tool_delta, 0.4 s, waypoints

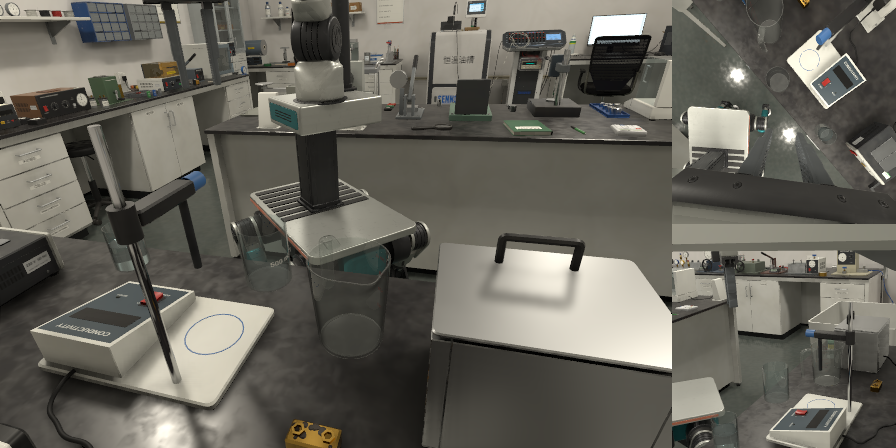R -243 69 725, 0 100 -2, -90 0 -43, 42. Camera 433, -2 45 89, 100 5 0

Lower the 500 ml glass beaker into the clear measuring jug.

R560480586496508529500
